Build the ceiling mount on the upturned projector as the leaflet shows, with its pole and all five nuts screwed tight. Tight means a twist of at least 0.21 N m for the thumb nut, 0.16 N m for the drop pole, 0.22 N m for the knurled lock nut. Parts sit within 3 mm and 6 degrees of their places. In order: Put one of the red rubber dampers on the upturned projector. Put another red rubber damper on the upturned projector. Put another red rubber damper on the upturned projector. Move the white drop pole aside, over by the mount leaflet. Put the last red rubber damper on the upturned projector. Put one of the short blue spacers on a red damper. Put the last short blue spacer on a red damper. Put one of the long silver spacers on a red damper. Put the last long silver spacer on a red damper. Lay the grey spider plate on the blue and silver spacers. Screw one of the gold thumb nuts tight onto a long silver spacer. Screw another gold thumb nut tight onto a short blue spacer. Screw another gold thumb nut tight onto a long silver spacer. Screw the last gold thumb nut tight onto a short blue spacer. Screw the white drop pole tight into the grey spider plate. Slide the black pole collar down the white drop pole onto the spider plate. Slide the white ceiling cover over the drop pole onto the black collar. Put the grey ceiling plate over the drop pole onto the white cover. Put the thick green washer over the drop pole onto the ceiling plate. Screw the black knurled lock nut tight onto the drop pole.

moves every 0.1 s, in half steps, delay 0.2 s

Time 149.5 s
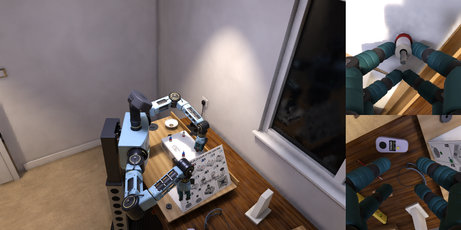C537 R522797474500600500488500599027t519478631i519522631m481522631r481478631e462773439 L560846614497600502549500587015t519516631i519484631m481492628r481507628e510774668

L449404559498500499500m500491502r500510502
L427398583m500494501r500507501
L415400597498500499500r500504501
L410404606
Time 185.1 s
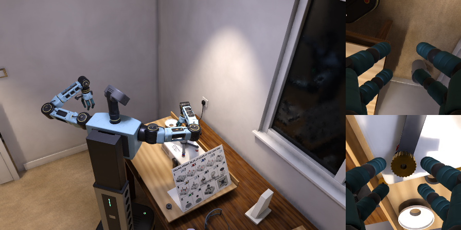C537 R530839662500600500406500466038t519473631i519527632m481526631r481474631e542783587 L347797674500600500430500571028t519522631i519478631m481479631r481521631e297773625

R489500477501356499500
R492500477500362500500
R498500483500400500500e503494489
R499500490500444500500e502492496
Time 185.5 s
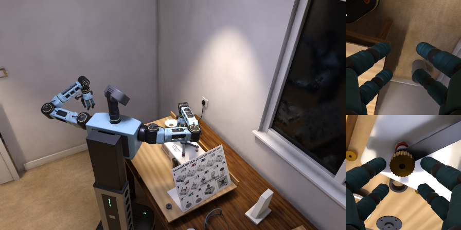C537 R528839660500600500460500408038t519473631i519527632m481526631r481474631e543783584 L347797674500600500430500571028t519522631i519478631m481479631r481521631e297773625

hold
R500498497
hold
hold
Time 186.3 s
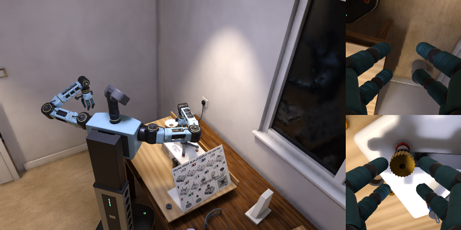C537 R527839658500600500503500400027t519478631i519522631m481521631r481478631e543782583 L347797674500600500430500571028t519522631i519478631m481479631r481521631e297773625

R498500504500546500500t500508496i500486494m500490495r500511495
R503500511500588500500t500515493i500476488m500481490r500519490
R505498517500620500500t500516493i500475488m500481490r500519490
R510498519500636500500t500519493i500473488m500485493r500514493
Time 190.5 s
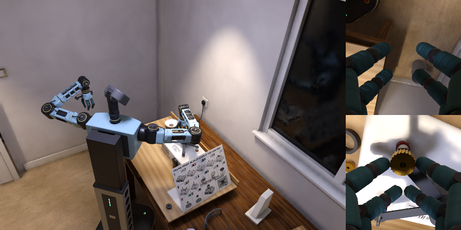C537 R529839654500600500583500444031t518476631i519523631m481510627r481489627e544783579 L347797674500600500430500571028t519522631i519478631m481479631r481521631e297773625

R523500500501354501500m500506502r500494502
R523498506501354501500
R520498509500354500500i500500501m500502501r500498501
R515498513500354500500
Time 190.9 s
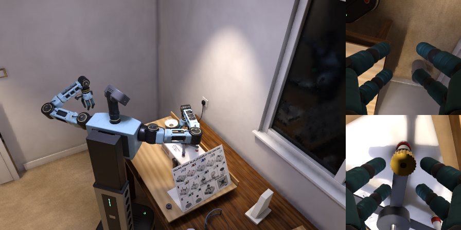C537 R533839653500600500598500521038t518473631i519527631m481524630r481476630e544783578 L347797674500600500430500571028t519522631i519478631m481479631r481521631e297773625

R512500516500356500500e498496518
R508500520500356500500
R505498520503356500500
R501498521503354500500
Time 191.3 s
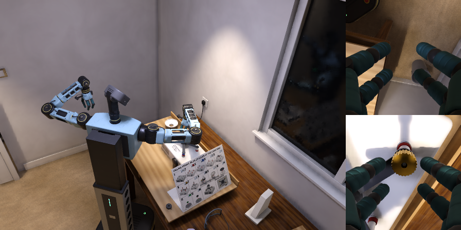C537 R536839655499600499551501586038t518473631i519527631m481526631r481474631e543783579 L347797674500600500430500571028t519522631i519478631m481479631r481521631e297773625

R495498521501354499500
R491498520501354499500
R487498518500354500500
R483498514500354500500
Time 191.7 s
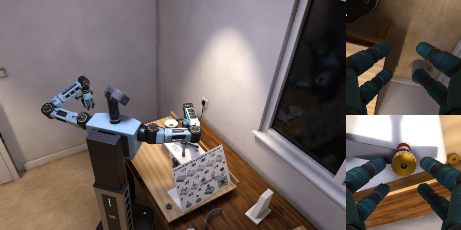C537 R536839659499600500473500596038t518473631i519527631m481526631r481474631e543783583 L347797674500600500430500571028t519522631i519478631m481479631r481521631e297774625

R480500511500354500500e495500518
R476498507501354499500e497496514
R477498502501356499500e498494507
R477498497500356500500e500496500
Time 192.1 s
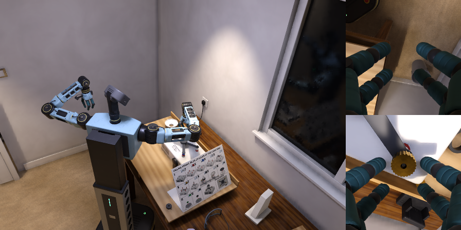C537 R534839662499600500411500546038t518473631i519527631m481526631r481474631e542784586 L347797674500600500430500571028t519522631i519478631m481479631r481521631e297774625

R479498492500356500500
R478498488500354500500
R481498483501354501500
R483500480501354501500
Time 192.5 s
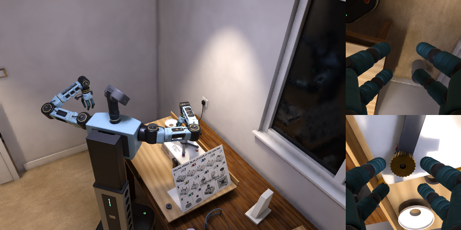C537 R530839662500600500406500467038t518473631i519527631m481526631r481474631e542783587 L347797674500600500430500571028t519522631i519478631m481479631r481521631e297773625

R489500477500356500500
R492500477500362500500
R498498483500400500500
hold
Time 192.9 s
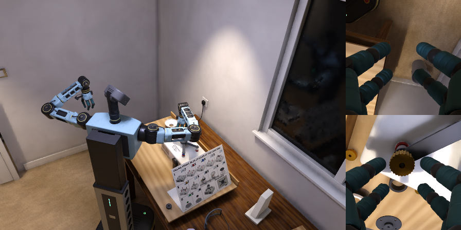C537 R527839660500600500460500408038t518473631i519527631m481526631r481474631e543783584 L347797674500600500430500571028t519522631i519478631m481479631r481521631e297773625

hold
R499500496500494500500
hold
hold
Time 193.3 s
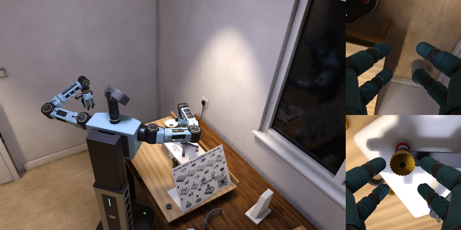C537 R527839658500600500502500400038t518473631i519527631m481526631r481474631e543783583 L347797674500600500430500571028t519522631i519478631m481479631r481521631e297773625

hold
hold
R500498500500502500500t500505500i500493500m500494500r500506500
Rt500511500i500487500m500488500r500512500
R500498503500504500500t500511501i500487500m500488500r500512500
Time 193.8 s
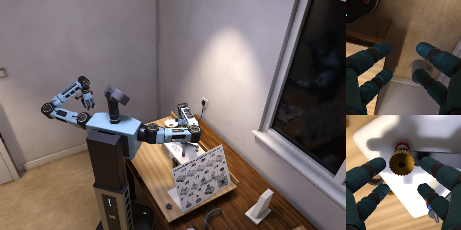C537 R527839658500600500503500400037t518473631i519527631m481526631r481474631e543783583 L347797674500600500430500571028t519522631i519478631m481479631r481521631e297773625

R500500503500510500500i500494500m500495500r500506500
R501500507500546500500t500502499i500495498e498496510
R503502511500586500500t500507496i500484494m500491496r500510496
R507502516500620500500t500514494i500475489m500481491r500519491
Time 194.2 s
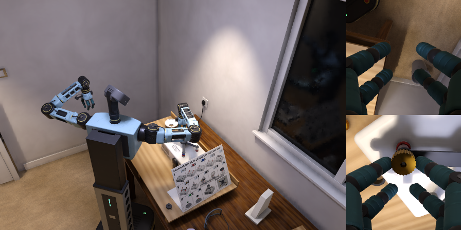C537 R527838658500600500499500400023t518481632i519520633m481515631r481485631e543783583 L347797674500600500430500571028t519522631i519478631m481479631r481521631e297773625

R510500519501636499500t500518493i500470486m500477488r500523488
R514498517501642499500t500518493i500470486
R518498513501646499500t500519493i500469485m500484492
R521500510500646500500e498496507
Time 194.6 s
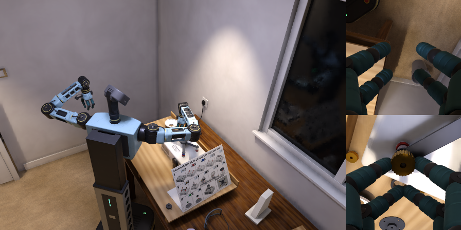C537 R528839661500600500440500420021t518481631i519519632m481506627r481495627e542783585 L347797674500600500430500571028t519522631i519478631m481479631r481521631e297773625

R523500506500646500500
R523500500500646500500
R523498495500646500500
R521500491500646500500
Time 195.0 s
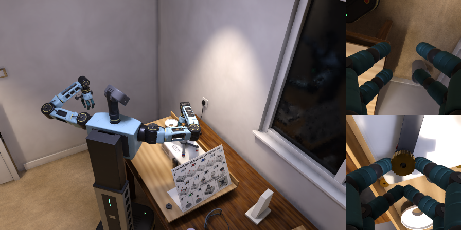C537 R531839663500600500401500490021t518482631i519519632m481505627r481495627e542783587 L347797674500600500430500571028t519522631i519478631m481479631r481521631e297773625

R520500486500646500500
R517500483500644500500
R513500479500644500500
R510500476500646500500e505494482
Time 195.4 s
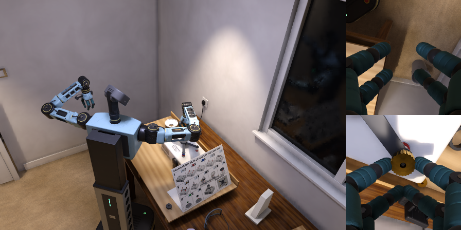C537 R535839662500600500425500566021t518481631i519518632m481505627r481495627e542783586 L347797674500600500430500571028t519522631i519478631m481479631r481521631e297773625

R506500475500646500500
R501498475500646500500
R495500474500646500500
R491500476500646500500
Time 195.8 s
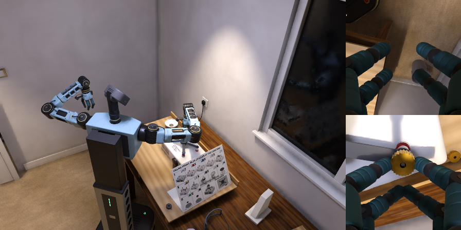C537 R537839658500600500496500600021t518481631i519518632m481505627r481495627e543783582 L347797674500600500430500571028t519522631i519478631m481479631r481521631e297773625

R486500480500646500500
R482500481500646500500
R480500485499646501500
R478498491499646501500e502494496
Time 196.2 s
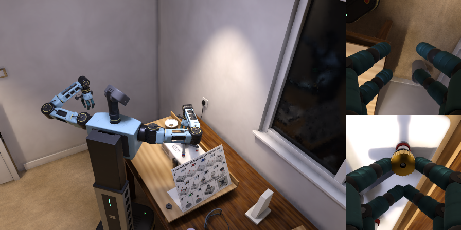C537 R535839655500600501570499571021t518481631i519518632m481505627r481495627e544783579 L347797674500600500430500571028t519522631i519478631m481479631r481521631e297773625

R476498495499646501500
R476500498500646500500
R476500504500646500500
R477500508500646500500
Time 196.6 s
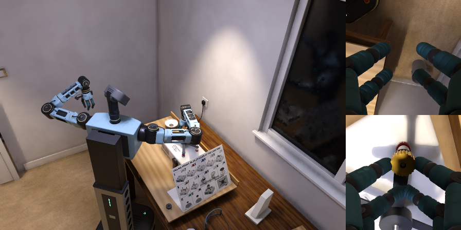C537 R532839653500600500600500498021t518481631i519518632m481505627r481495627e544782578 L347797674500600500430500571028t519522631i519478631m481479631r481521631e297773625

R481500512500638500500
R487500510500600500500
hold
R497500500501522501500
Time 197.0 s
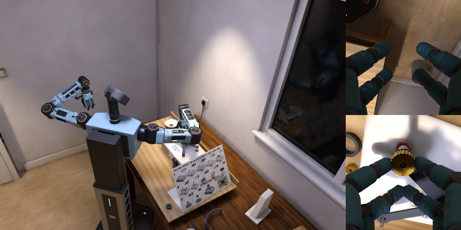C537 R528839655500600500568500427021t518482631i519519632m481505627r481495627e543783579 L347797674500600500430500571028t519522631i519478631m481479631r481521631e297773625

hold
hold
R499500499500500500500
hold
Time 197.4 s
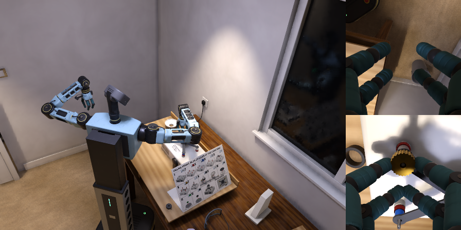C537 R528839655500600500556500417021t518481631i519518632m481505627r481495627e543784580 L347797674500600500430500571028t519522631i519478631m481479631r481521631e297773625

hold
Rt500510497i499484494m500492496r500508496
R500498497500492500500t500499500i500499500m500501500r500501500
R504498493500454500500t500498500i500502500m500502500r500498500
R510500487500412500500t500496500i500504500m500504500r500496500
R517500486500378500500t500491500i500508499m500513501r500486501
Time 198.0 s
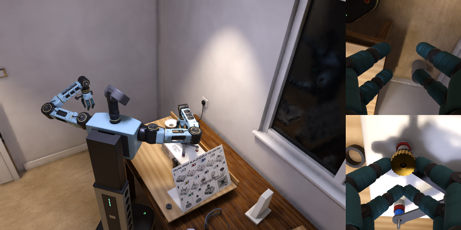C537 R528839655500600500558500418024t518480631i519520632m481507628r481494628e543784580 L347797674500600500430500571028t519522631i519478631m481479631r481521631e297773625

R521500488500362500500m500515502r500484502e503490486
R523498492500356500500t500497500i500504499m500514503r500486503
R521498496500354500500i500501500m500509502r500491502
R523498500500354500500i500499500
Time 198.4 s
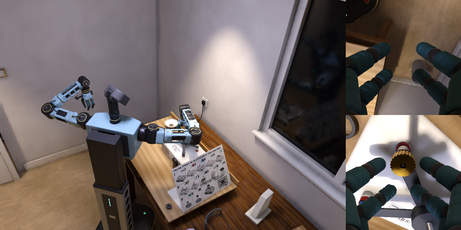C537 R531839654500600500596500470039t518472631i519527631m481519629r481481629e544783578 L347797674500600500430500571028t519522631i519478631m481479631r481521631e297773625

R521500505500356500500r500497501
R520500509500356500500m500502500
R518500513500354500500
R514498517500354500500
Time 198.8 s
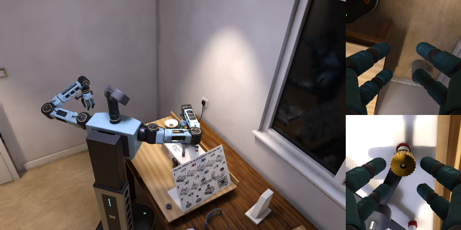C537 R534839654500600500587500549038t518473631i519527631m481525631r481474631e544783578 L347797674500600500430500571028t519522631i519478631m481479631r481521631e297773625

R510500519500354500500e497500520
R505500520501354499500e497498523
R501500521503354500500e497496523
R495498521503354500500
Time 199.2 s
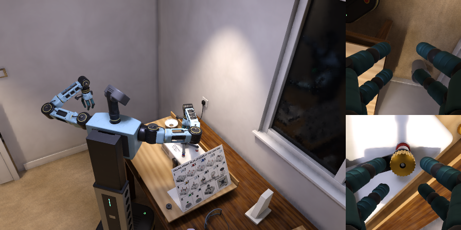C537 R537839657500600500524501597037t518473631i519527631m481527631r481474631e543783580 L347797674500600500430500571028t519522631i519478631m481479631r481521631e297773625

R491498520500354500500
R486498517500354500500
R483498514500356500500
R480498511501356499500
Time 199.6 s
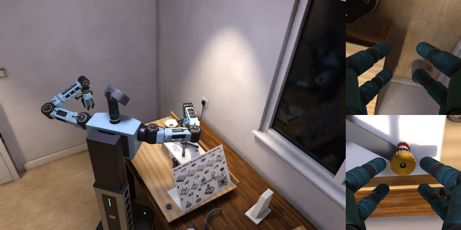C537 R536839661500600500445500584037t518473631i519527631m481527631r481474631e543783584 L347797674500600500430500571028t519522631i519478631m481479631r481521631e297773625

R477498508501354499500
R477498502501354499500e498494510
R477500497500354500500
R476500492500356500500
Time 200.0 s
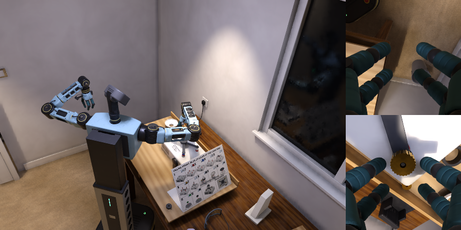C537 R533839663500600500402500517037t518473631i519527631m481527631r481474631e542784586 L347797674500600500430500571028t519522631i519478631m481479631r481521631e297773625

R478500488500356500500
R481498483500354500500
R486498480500354500500
R489498477500354500500
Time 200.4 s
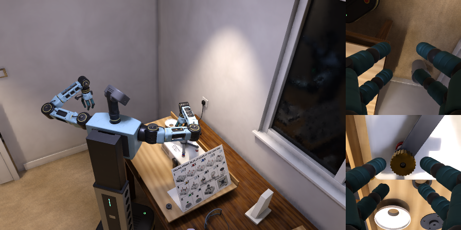C537 R529839662500600500420500440037t518473631i519527631m481527631r481474631e542783587 L347797674500600500430500571028t519522631i519478631m481479631r481521631e297773625

R492500477500362500500
R495500483500400500500
R497500489500444500500
hold
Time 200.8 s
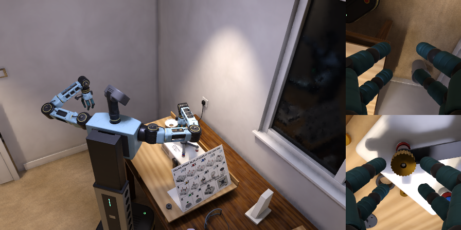C537 R527839659500600500487500401037t518473631i519527631m481527631r481474631e543783584 L347797674500600500430500571028t519522631i519478631m481479631r481521631e297773625

hold
hold
hold
Rt500512500i500488500m500489500r500513500
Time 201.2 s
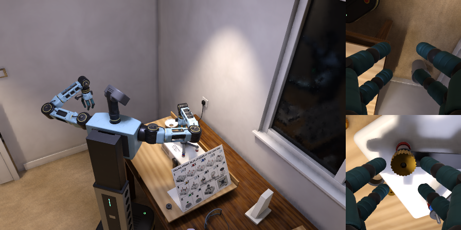C537 R527839658500600500503500400037t518473631i519527631m481527631r481474631e543783583 L347797674500600500430500571028t519522631i519478631m481479631r481521631e297773625

R500498497501502501500
R500498497501504501500t500511500i500489500m500488501r500508500
R501498499500512500500t500500499i500499499m500495500r500505499
R501500504500546500500t500504498i500495498m500499499e498496510
R503500511500586500500t501511496i500485495m500492496r500512496
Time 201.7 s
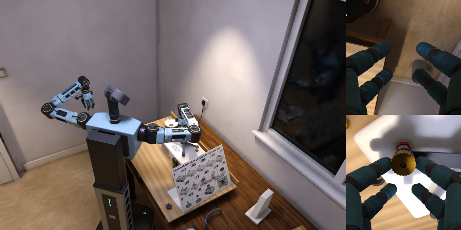C537 R527839658500600500502500400023t518481632i519520632m481517631r481484631e543783583 L347797674500600500430500571028t519522631i519478631m481479631r481521631e297773625

R507500516500620500500t501518494i500476491m500482492r500520491
R511500517500636500500t500522491i500470486m500477488r500524487
R515498516500642500500t500521491m500483491r500517490
R518498513500646500500r500515491
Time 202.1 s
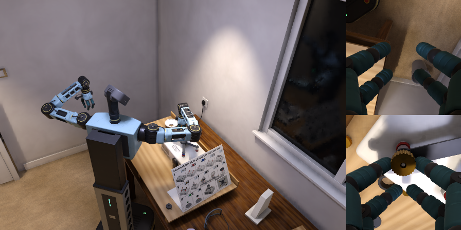C537 R527839660500600500465500406022t519481631i519519632m481508628r481494628e543783584 L347797674500600500430500571028t519522631i519478631m481479631r481521631e297773625

R521498508500646500500t500519492m500485492e498498507
R523498503500646500500e500494503
R521498499500646500500
R523498495500646500500
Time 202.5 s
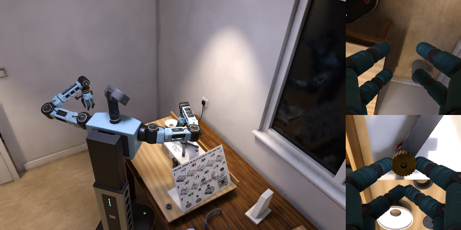C537 R530839662499600500408499460021t518482631i519519632m481507628r481496627e542784586 L347797674500600500430500571028t519522631i519478631m481479631r481521631e297773625

R521498491500646500500
R520498486500646500500
R516500482500646500500
R513500479500646500500
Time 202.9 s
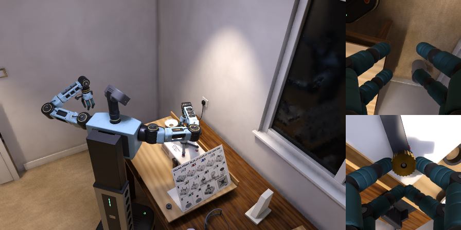C537 R534839662499600500408499540021t518482631i519519632m481507628r481496627e542783586 L348797674500600500430500571028t519522631i519478631m481479631r481521631e297773625

R509498478500646500500
R505500476500646500500e505492482
R501498475500644500500
R496498476499644501500
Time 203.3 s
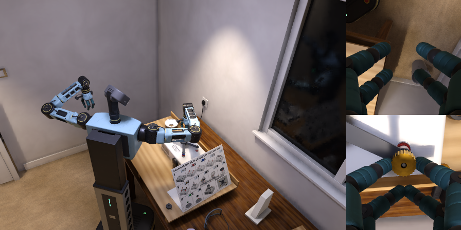C537 R536839660500600501467499594021t518482631i519519632m481507628r481496627e543784583 L347797674500600500430500571028t519522631i519478631m481479631r481521631e297773625

R491498476499646501500
R488500479499646501500
R483500483500646500500
R482500487500638500500
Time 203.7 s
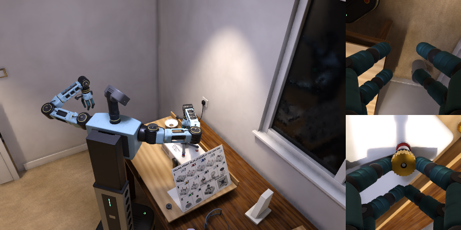C537 R536839656500600500545500589021t518482631i519519632m481507628r481496627e543783579 L347797674500600500430500571028t519522631i519478631m481479631r481521631e297773625

R486498491500600500500
R492500494501558501500
hold
hold
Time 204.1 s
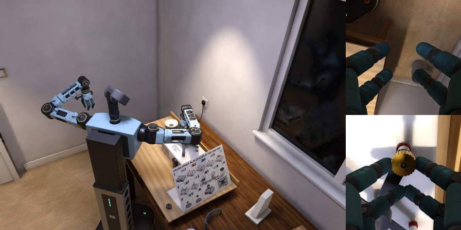C537 R533839654500600500594500534021t518482631i519519632m481507628r481496627e544783578 L347797674500600500430500571028t519522631i519478631m481479631r481521631e297773625

hold
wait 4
Rt500510497i500484494m500492496r500508496
R501498499500492500500t500501500i500501500m500500501r500499500
R508498500500454500500t500498500i500502500m500502500r500498500
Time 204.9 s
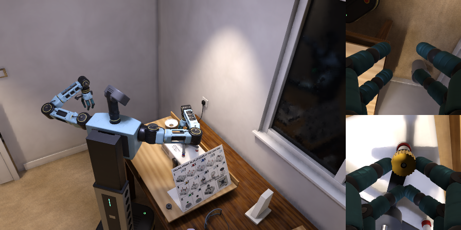C537 R533839653500600501597500524021t518482631i519519632m481507628r481496627e544783577 L347797674500600500430500571028t519522631i519478631m481479631r481521631e297773625

R513500505500412500500t500496500i500504500m500504500r500496500
R517500509500378500500t500491499i500509499m500513501r500486501e498498513
R517500514500362500500t500490499i500507499m500514502r500484502e498496516
R514498517501356499500t500496500i500503500m500513503r500485503
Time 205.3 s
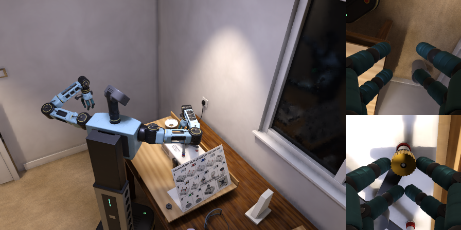C537 R534839654500600500586500551028t518478631i519523632m481510628r481492628e544783577 L347797674500600500430500571028t519522631i519478631m481479631r481521631e297773625

R510498519501354499500m500508502
R505498520501354499500t500502500i500499500m500505501r500494501
R501498521501354499500
R495498521501354499500m500502500
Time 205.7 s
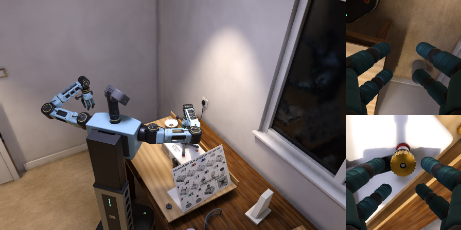C537 R537839657499600500524500597039t518472631i519527631m481524631r481476631e543783580 L347797674500600500430500571028t519522631i519478631m481479631r481521631e297773625

R491498520500354497500
R486498517500356497500e495498524
R483498514501356499500e497494520
R480498511500356500500
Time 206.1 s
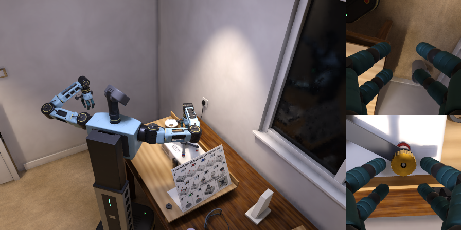C537 R536839661500600500445500584038t518473631i519527631m481526631r481474631e543784583 L347797674500600500430500571028t519522631i519478631m481479631r481521631e297773625

R479498507500354500500
R477498502500354500500
R476498498501354499500
R476498492501354499500
